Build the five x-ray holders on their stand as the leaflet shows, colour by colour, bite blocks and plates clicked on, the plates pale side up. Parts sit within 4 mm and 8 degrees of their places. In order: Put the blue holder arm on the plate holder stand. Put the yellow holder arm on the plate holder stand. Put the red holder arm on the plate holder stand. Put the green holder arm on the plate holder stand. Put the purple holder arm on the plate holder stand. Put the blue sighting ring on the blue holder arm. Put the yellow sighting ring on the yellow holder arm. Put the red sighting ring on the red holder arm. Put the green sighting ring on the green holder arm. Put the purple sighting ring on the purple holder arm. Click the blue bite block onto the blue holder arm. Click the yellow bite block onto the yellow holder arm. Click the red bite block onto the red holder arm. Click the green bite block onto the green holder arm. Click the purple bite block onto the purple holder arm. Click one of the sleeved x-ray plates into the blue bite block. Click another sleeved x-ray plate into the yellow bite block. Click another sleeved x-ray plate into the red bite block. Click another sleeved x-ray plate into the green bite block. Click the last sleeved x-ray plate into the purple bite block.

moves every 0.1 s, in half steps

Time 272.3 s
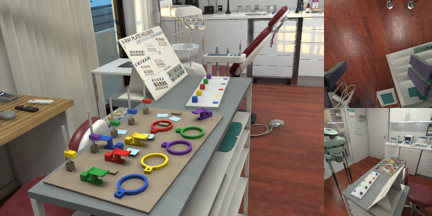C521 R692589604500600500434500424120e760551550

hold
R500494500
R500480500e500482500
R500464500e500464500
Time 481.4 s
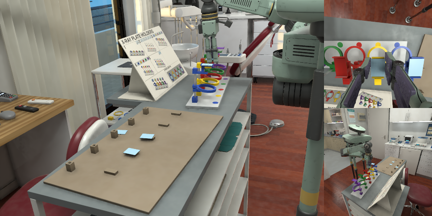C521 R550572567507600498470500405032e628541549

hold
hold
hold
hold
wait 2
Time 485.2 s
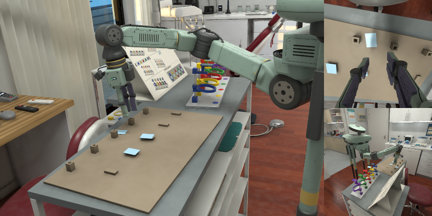C521 R466596494513599501525496597039e536553537

R481522483501496503500e489486485
R495506496
R500500500499500502500
hold
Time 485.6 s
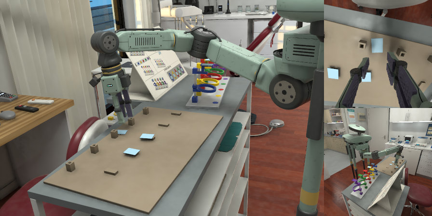C521 R464598492512599501523496597039e534551535

hold
R500520500
R500538500
R500546500
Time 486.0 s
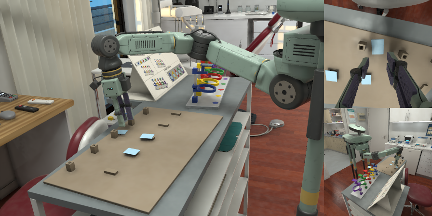C521 R464602492512599501523496597039e534554535

R502540501e503516508
R502530501e502510505
R499520502e501506503
R500512500
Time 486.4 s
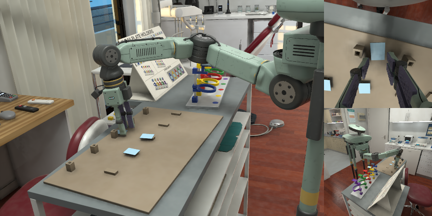C521 R464609492512599501523496597039e534556536

R500508500
hold
hold
R500504500500500500490
hold
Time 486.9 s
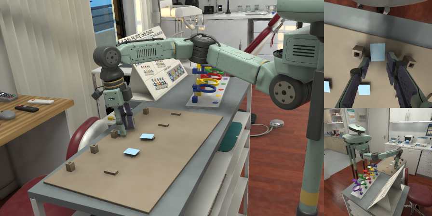C521 R464610492511599500523497597039e535557537

hold
hold
hold
hold
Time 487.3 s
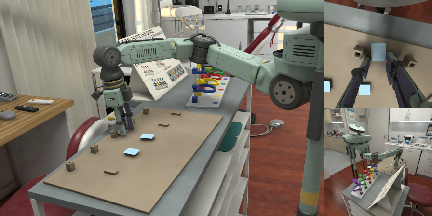C521 R464610492511599500523497597035e535557537

hold
hold
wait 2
R500504500500500500509
hold
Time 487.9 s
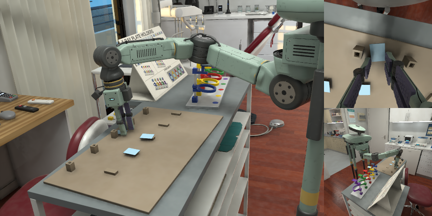C521 R464610492511599501523497597030e535557537

hold
hold
hold
hold
